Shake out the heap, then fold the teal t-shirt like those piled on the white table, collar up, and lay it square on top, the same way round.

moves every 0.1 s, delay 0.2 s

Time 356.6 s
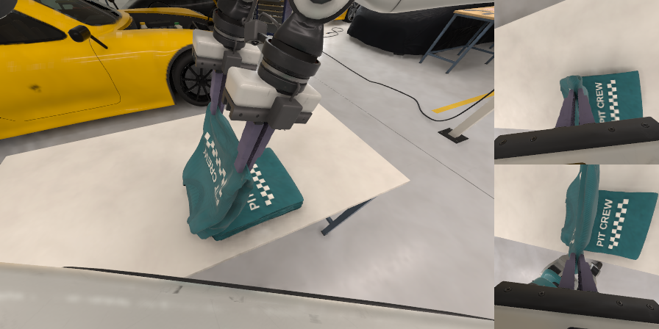C552 R495568297470595492588531535008e587496278 L476568346471595507590525536008e437497296 E506552

R503505501500500501500 L504505501
R502502500
hold
hold
hold
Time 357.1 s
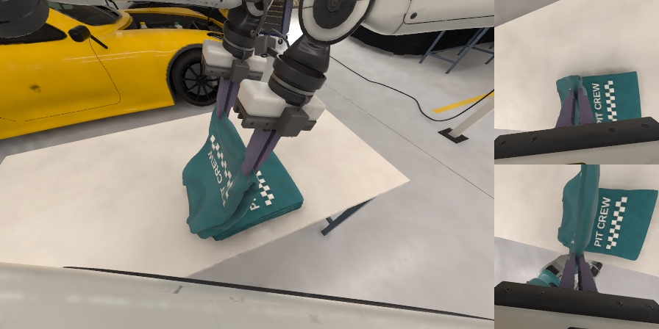C552 R498571298469595491588532535008e588498278 L478571347470595507590526536008e439498297 E506552

hold
hold
R500500500
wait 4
R501500501 L501500500
R503500501 L503500501500500501500
R505500502 L505500502
R506500502499501501500 L506500502501500501500
R507499503 L507500502501501501500
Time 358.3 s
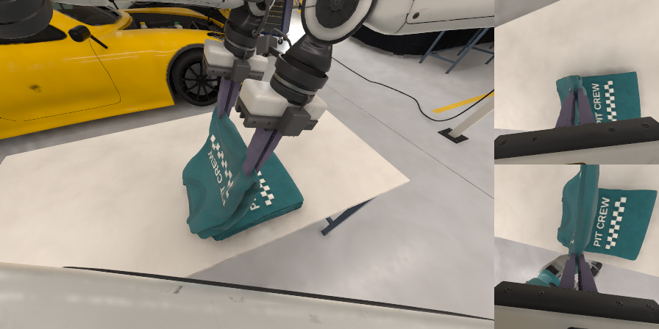C552 R499571299469595492588532535008e589498277 L479571348469595507589526537008e441499297 E506552

R509499503 L508500503501501501500
R509499504500500501500 L509499504501500501500
R508500504 L509499504501500501500
R508499503499500501500 L508500503501500502500
R508499503 L508500503
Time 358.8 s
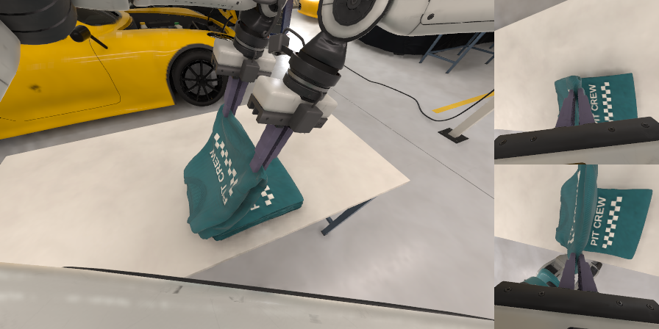C552 R503571301467594491588534534008e593500276 L484571349468594509589527537008e446500297 E506552

R508500503500500501500 L508500503501501501500
R507500503 L507500503501501501500
R505499502e503499497 L505499502501500501500
R503499501e502498497 L503499501
Re502499498
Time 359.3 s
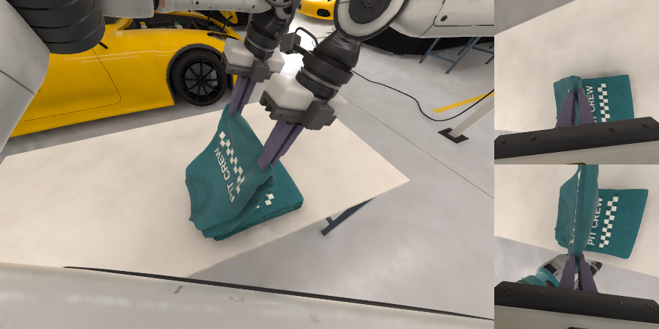C552 R507570302466594490587535534008e597502275 L487570351465593510588529537008e452502297 E506552

R501500500
hold
hold
hold
L500500500
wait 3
R501500501499500501500 L501500501
R503500501 L503500501
R506500502 L506500502500500501500
